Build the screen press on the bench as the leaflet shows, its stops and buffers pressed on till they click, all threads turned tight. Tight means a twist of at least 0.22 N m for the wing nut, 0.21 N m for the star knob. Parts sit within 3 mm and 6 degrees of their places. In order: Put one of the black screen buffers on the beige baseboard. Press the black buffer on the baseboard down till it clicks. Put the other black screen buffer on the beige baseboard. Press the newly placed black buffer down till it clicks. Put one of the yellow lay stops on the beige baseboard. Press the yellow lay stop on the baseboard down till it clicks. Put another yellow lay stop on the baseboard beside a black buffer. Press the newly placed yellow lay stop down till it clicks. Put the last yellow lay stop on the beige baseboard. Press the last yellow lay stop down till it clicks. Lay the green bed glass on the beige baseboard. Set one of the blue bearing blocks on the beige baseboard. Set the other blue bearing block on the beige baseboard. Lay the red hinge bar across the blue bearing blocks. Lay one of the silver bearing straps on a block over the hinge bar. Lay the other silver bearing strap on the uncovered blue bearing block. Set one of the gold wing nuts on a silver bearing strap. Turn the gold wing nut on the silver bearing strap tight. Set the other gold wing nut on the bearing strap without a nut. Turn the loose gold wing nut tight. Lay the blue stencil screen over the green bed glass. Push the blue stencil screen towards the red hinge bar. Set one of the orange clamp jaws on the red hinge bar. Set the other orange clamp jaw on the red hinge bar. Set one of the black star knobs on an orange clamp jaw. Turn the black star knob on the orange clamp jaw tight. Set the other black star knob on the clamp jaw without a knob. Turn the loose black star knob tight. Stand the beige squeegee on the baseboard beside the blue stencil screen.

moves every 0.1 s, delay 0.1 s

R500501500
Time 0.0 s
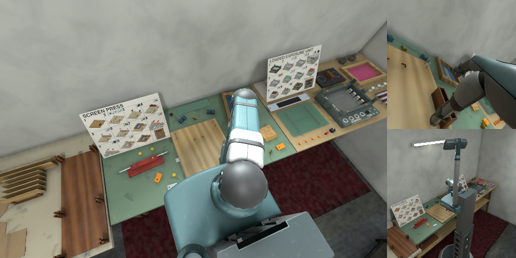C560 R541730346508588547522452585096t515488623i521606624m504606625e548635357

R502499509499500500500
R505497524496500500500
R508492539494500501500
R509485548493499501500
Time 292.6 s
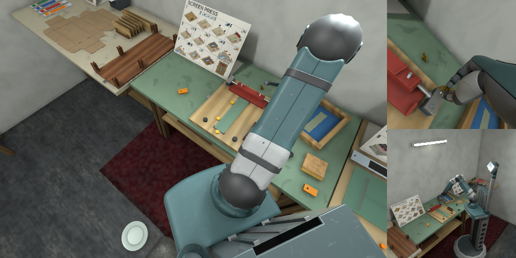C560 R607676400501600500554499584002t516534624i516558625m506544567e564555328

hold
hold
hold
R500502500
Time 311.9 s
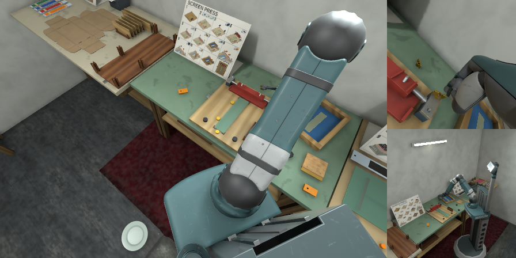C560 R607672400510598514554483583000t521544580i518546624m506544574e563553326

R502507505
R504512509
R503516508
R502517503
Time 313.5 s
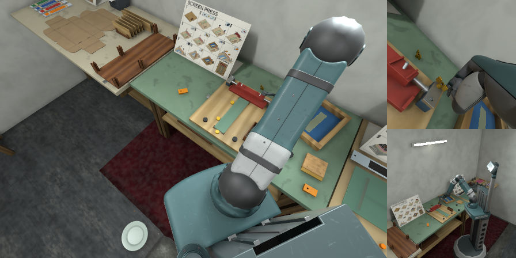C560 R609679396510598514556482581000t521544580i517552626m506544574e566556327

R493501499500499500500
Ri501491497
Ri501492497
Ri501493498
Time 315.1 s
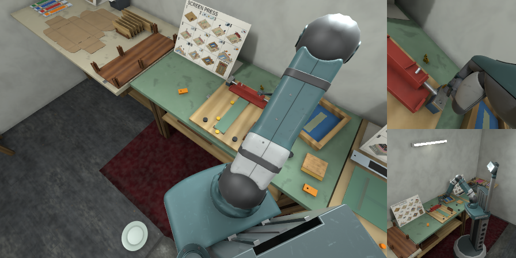C560 R604678398510598514553483583000t521544580i518544623m506544574e564556328

R499496500
R499491499i499502501
R501487500
R504487501500501500500i499502501
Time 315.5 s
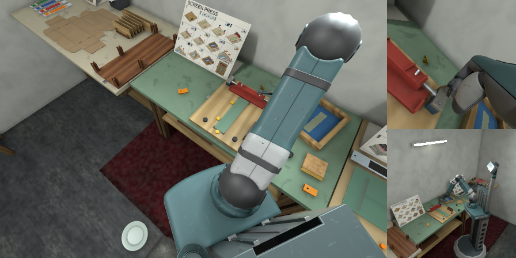C560 R603677397510598515553483583000t521544580i518545623m506544574e563554327

R509491504i500503501
R511497506500501500500
R508500505
hold
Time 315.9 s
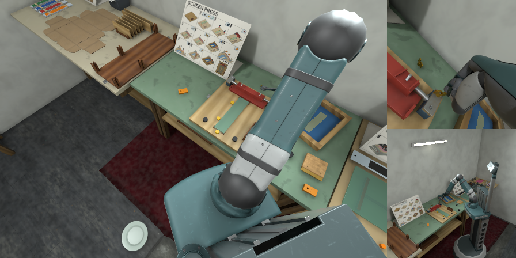C560 R606672399510598515554482582000t521544580i518547624m506544574e563553326

hold
hold
R501506506
R501512512500499500500
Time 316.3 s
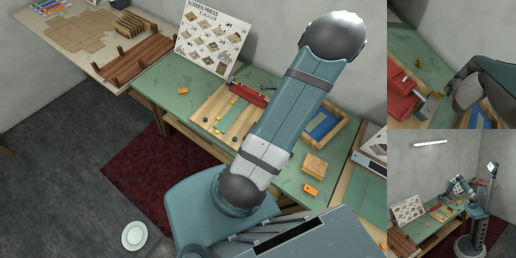C560 R607672399510598514554482582000t521544580i518547624m506544574e563553326

R501517510
R501517504
R502512498
R504505496500501500500
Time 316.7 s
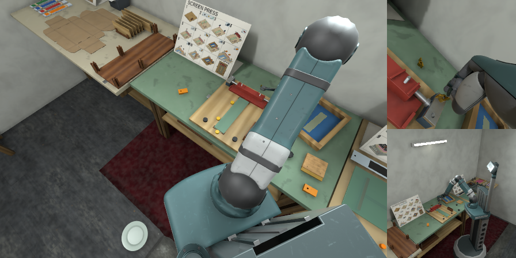C560 R608678403510598514553483583000t521544580i518547624m506544574e565558329

R504502495
R504501495500501500500
R503501494500501500500
R503501494500502500500i499501500
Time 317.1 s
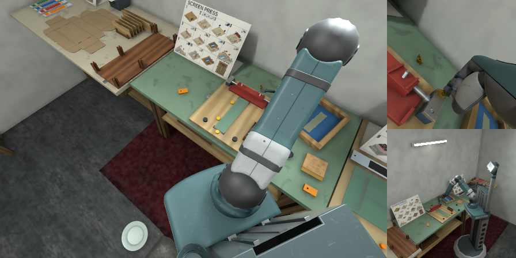C560 R609679401510598514554483582000t521544580i518547624m506544574e566558329

R503501493
R502501492500501500500i499501500
R500501491500501500500i499502501
R498501491
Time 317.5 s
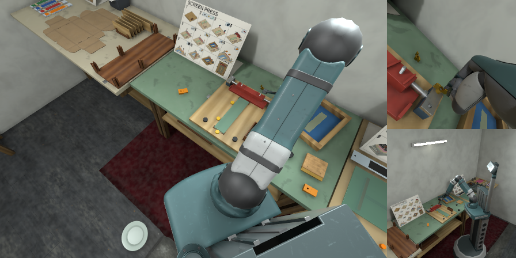C560 R610679399510598514556482581000t521544580i517548624m506544574e566557328

R495501492
R493501494
R491501496500499500500i500495499
R491501498i501494498
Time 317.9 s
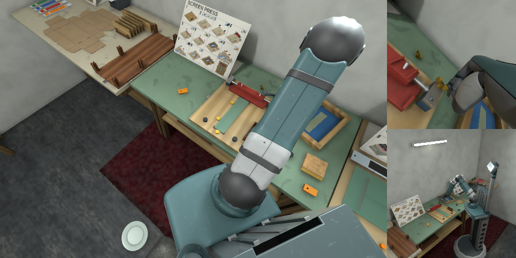C560 R608679396510598515556482581000t521544580i516553626m506544574e566556327

R494501500500499500500i501493498
R496501501
Ri500497499
hold
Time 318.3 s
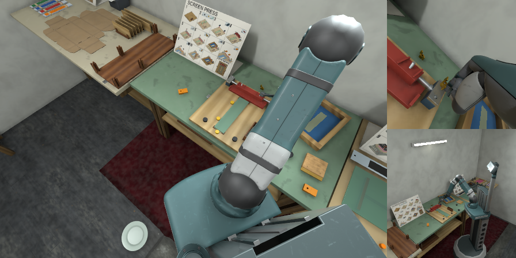C560 R606679395510598515555482581000t521544580i517548625m506544574e565556327

hold
R498500501
R497499501499499500500
R495499503
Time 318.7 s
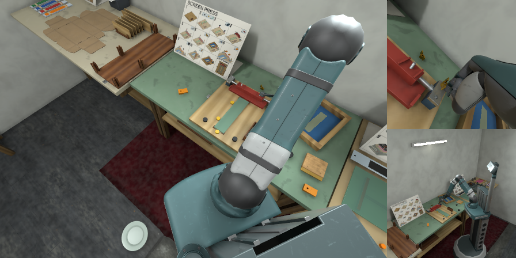C560 R606679395510598515555482582000t521544580i517548625m506544574e565556327

R494500505500498500500
R494501507
R494501507500498500500
Ri500501500
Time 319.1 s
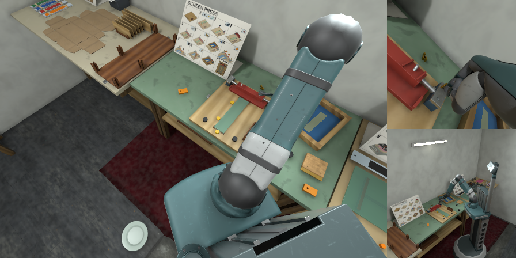C560 R604678397509599514554483583000t521544580i518545624m506544574e564555328

R498501503
R500501502
Ri500501500
R500500501i499502501
R499495500
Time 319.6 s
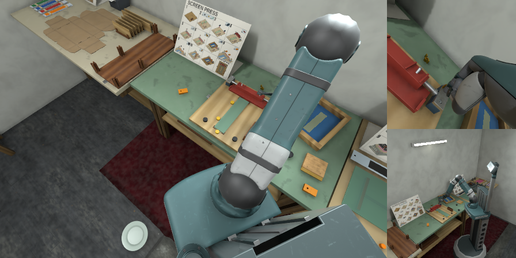C560 R603679398509599514553483583000t521544580i518544623m506544574e563556328

R499491499i499503501
R502487500i499504501
R505488502500501500500
R509491505i500502501
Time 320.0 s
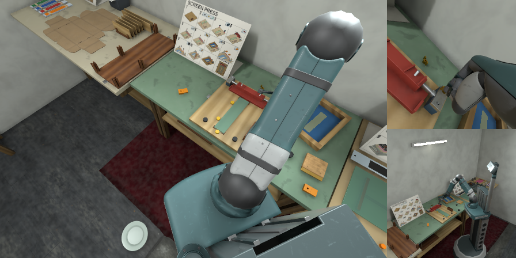C560 R603675397510599514553483583000t521544580i518546624m506544574e562553326

R511496506500501500500
hold
R503501501
hold
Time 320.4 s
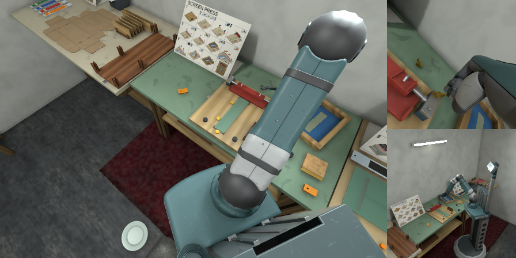C560 R607672399510599514554483583000t521544580i518547624m506544574e563553325

hold
R501506507
R501512512
R501517510500499500500
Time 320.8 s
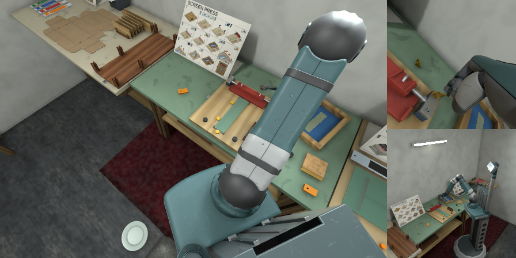C560 R607673400510599514554483583000t521544580i518547624m506544574e563554326

R501517504
R502512498
R504505496501501500500
R504502495501502500500
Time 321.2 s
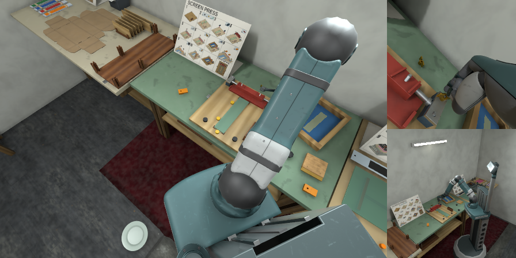C560 R608679402510599514553483583000t521544580i518547624m506544574e565558330

R504501495
R503501494500501500500
R503501494
R503501493500501500500
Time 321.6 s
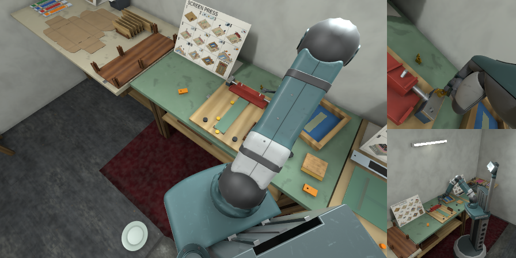C560 R609679400510598515555482582000t521544580i518547624m506544574e566558329

R502501492
R500501491500501500500
R498501491i500498499
R496501492
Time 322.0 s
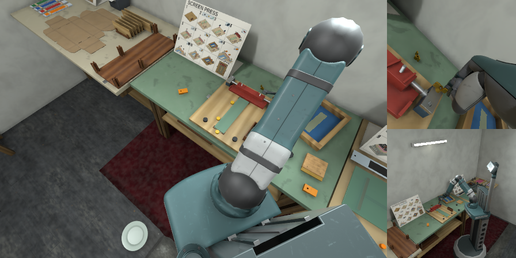C560 R610679398510598515556482581000t521544580i517550625m506544574e566557328

R493501493
R491501495499499500500i500496499
R490501497
R491502499499499500500
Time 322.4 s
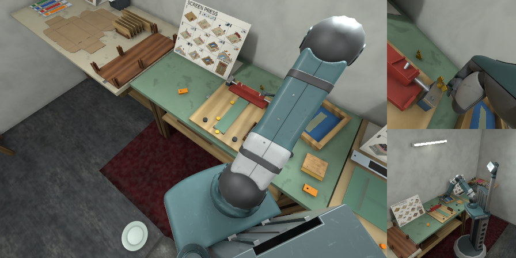C560 R608679396510598515556482581000t521544580i517551626m506544574e565556327

hold
hold
hold
R501501502i501491497
R506500503500501500500i501490497
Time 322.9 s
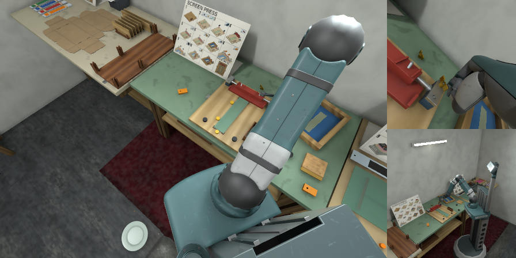C560 R607679395510598514555482582000t521544580i516554626m506544574e565556327

R503500502i502490496
R498500499500500500500i501491497
R494500497i501491497
R491500498500499500500
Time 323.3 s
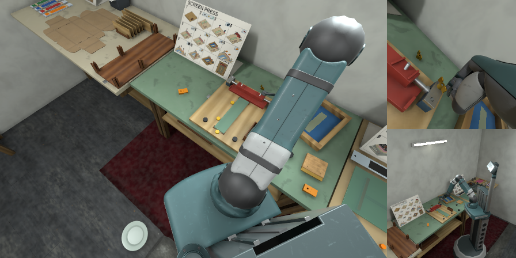C560 R608679396510598514556482581000t521544580i517549625m506544574e565556327

R490501501500498500500
R488501503i502490496
R487501505499498500500
R487501507499497500500i502489496
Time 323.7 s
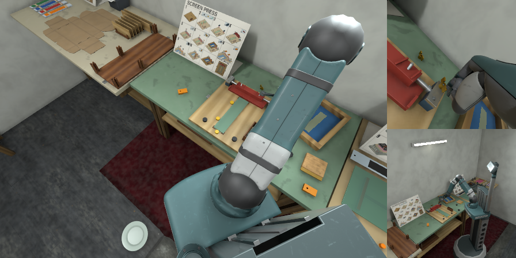C560 R606678396510598515555482582000t521544580i517550625m506544574e564556328

R487501507
R487501507i502489496
R486502507
hold
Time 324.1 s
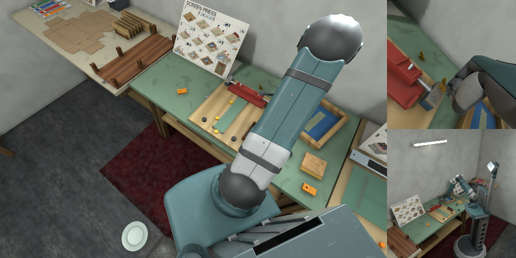C560 R605678397510598514553483583000t521544580i517550625m506544574e563556328

R487502507i502488495
R492502505500500500500
R498501502500501500500i502487495
R502499501500502501500
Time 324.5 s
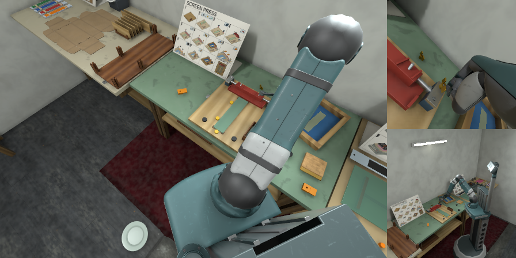C560 R606678397510598514554482582000t521544580i517549625m506544574e563556328

R504494499i502488495
R504487499500501500500
R503482499
R503488500i500498499
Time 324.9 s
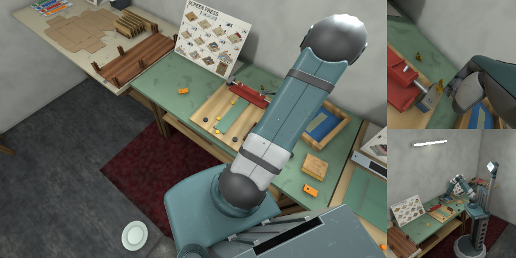C560 R609676396510598514556483581000t521544580i518541622m506544574e565554326

Ri499505502
Ri499506502
Ri499504502
R499502500i499504502
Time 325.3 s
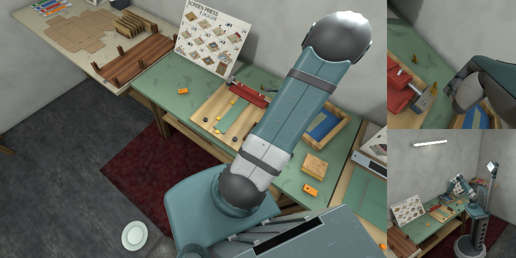C560 R610672396510598514556483581000t521544580i518543623m506544574e564552324

R499507499
R499514498500501501500
R499516498
R500515499500500500500
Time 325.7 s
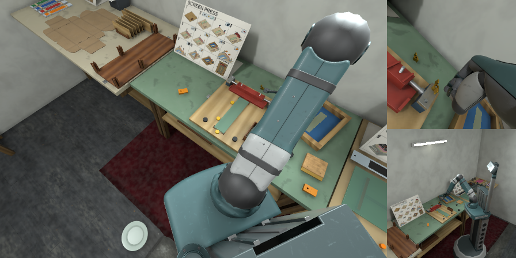C560 R609675395510599514556483581000t521544580i517546624m506544574e565554325

R500509500
R500504500
R499502500
hold
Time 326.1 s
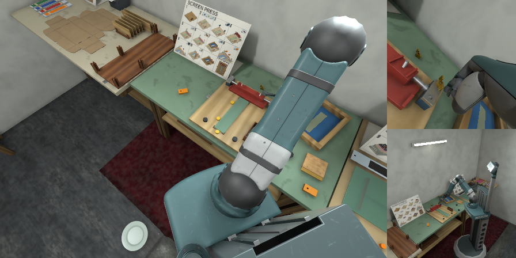C560 R609679395510599514556483581000t521544580i517546624m506544574e566556327

hold
hold
R497500500
R495499501500499500500
R493499501
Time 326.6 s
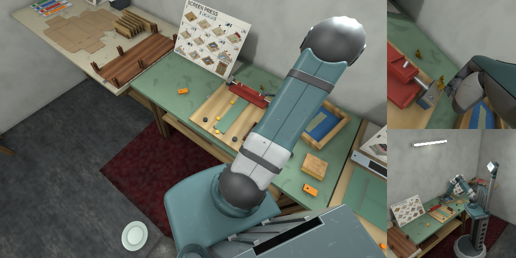C560 R609679395510599514556483581000t521544580i517546624m506544574e566556327

R492501501500499500500
R491501503500498500500i500501500
R490501505500498500500
R489501507500498500500i500499500
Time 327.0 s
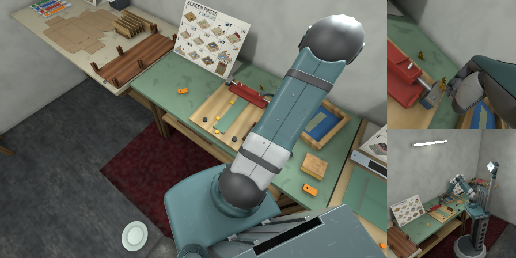C560 R606678396510598514555483582000t521544580i517550625m506544574e564555328

R489502508500498500500
R489502509
R489502509i501497499
hold
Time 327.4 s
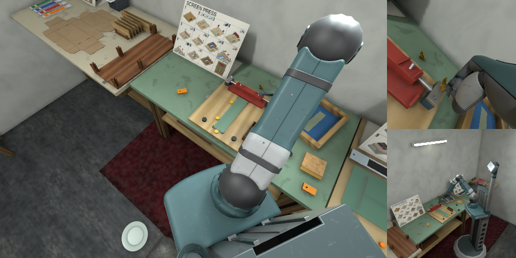C560 R605678397510598514554483583000t521544580i517550625m506544574e563555329

R488502509i501496499
R489502509
R494502506500500500500
R500501504500501500500i501496498
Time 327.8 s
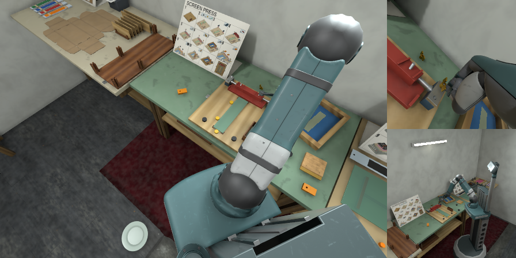C560 R605678397510598514554483583000t521544580i517550625m506544574e563555329

R503498502500501500500
R504494500500501500500i501497499
R505487500500501500500
R505484500i500497499
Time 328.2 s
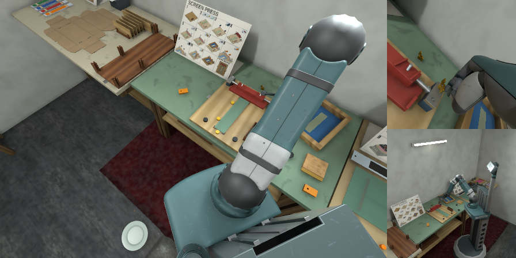C560 R608677396510599514555483582000t521544580i518547624m506544574e565555326

R504489501i500501500
Ri499502501
Ri500502501
hold
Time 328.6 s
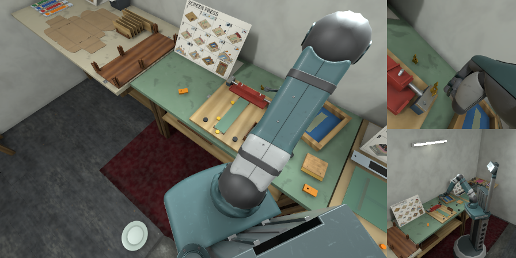C560 R609672396510599514556483581000t521544580i518546624m506544574e564552324

Ri500501500
R499501500i500501500
hold
R498501500i500499500
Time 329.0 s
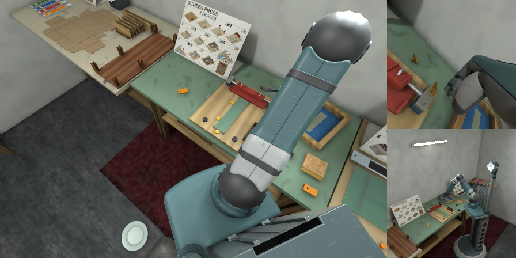C560 R609672396510599514556483581000t521544580i518547624m506544574e564552324

hold
Ri500499500
Ri500501500
Ri500501500
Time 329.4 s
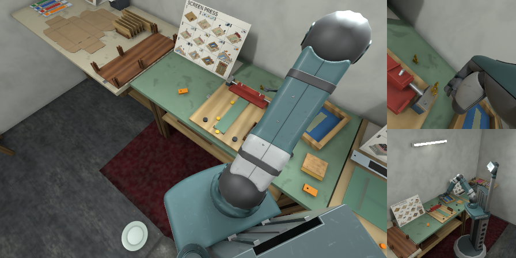C560 R609672396510599514556483581000t521544580i517547624m506544574e564552324

R497502505500499500500
R493503513500498500500
R491506518500497500500i499502501
R491509518500497500500
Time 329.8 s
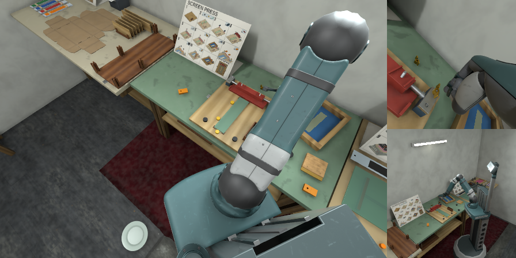C560 R608673398510599514554483582000t521544580i518546624m506544574e563553326

R493512512
R497515505
R499513502
R499508501
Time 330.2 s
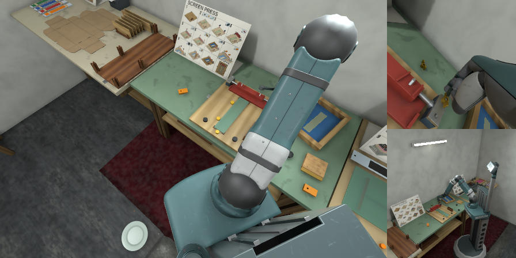C560 R605677403509599514552483584000t521544580i517548624m506544574e564557330

R499503500500500500500
hold
hold
hold
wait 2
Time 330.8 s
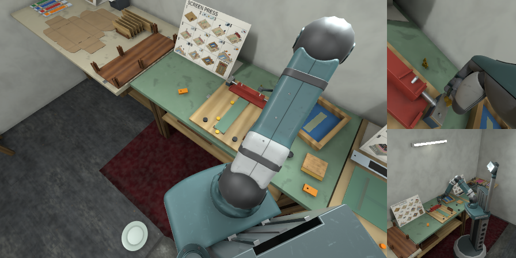C560 R605679403509599514552483584000t521544580i517548624m506544574e564558330

R501501500
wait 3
R504500500
R508500499500501500500
R509500497500502500500
R511500494501502500500
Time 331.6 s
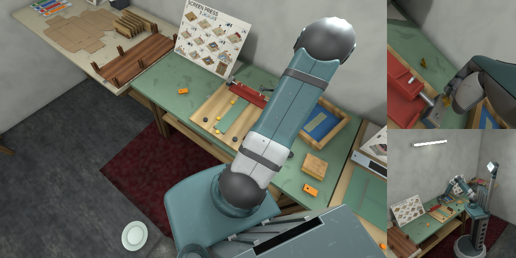C560 R607679403509599514553483583000t521544580i518546624m506544574e565558330

R512500491500503500500
R512500490
R510500491i499502501
Ri499502501
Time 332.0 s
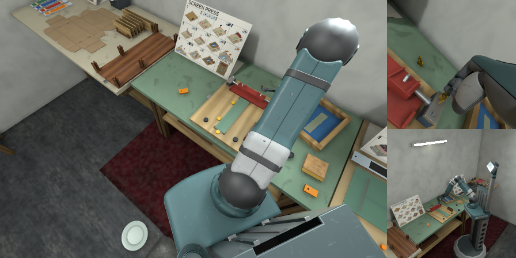C560 R610679401509599514555483582000t521544580i518547624m506544574e566558329

R507501494500501500500
R507501494
R506500495
R503499499500499500500i499501500
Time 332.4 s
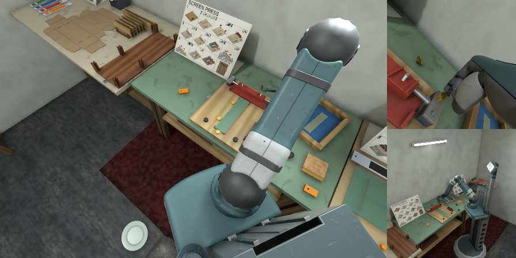C560 R610679401509599514555483582000t521544580i518548624m506544574e567558329

R500496503
R499488503500499500500i499502501
R499480501i499504501
R498485500i499503501
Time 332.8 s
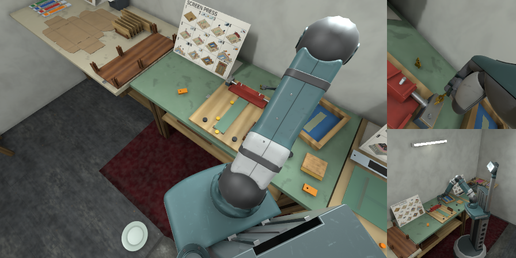C560 R608675403509599514554483582000t521544580i517549625m506544574e564557329

R498495501i500499500
R499501501500499500500i501497499
hold
Ri500499500
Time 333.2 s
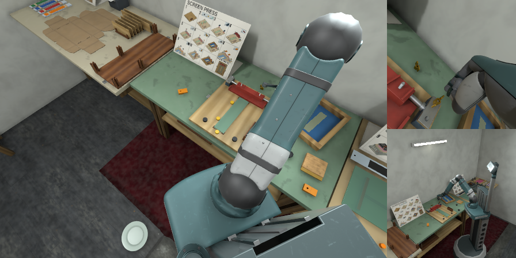C560 R608673403509599514553483583000t521544580i517548625m506544574e563555327

R501501500500500500500t500500508i498509503
Rt498493528i497528505
R501501500t496470542i498544502
Rt495446534i500542499
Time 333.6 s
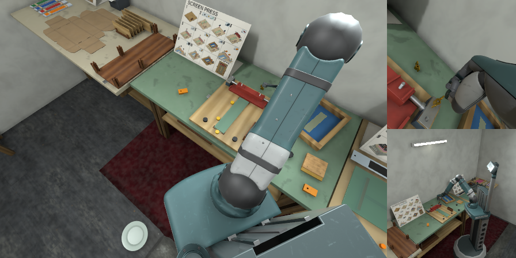C560 R608673403509599514554483583000t520542598i515565628m506544574e563555327

Rt497451516i501532495
R501501499t498471502i500517496
Rt500489497
Rt500496499
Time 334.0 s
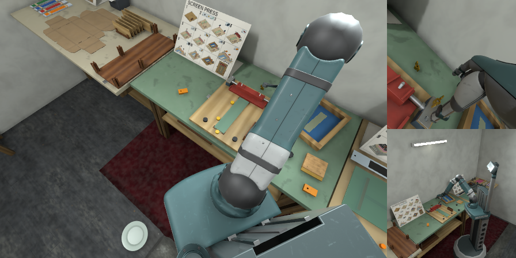C560 R608673403509599514554483583068t515491624i515603625m506544574e563555327

hold
Rt500501501i500498501
R499494503501502502500t500516501i500484501
R498485506502504504500t500511501i500489501
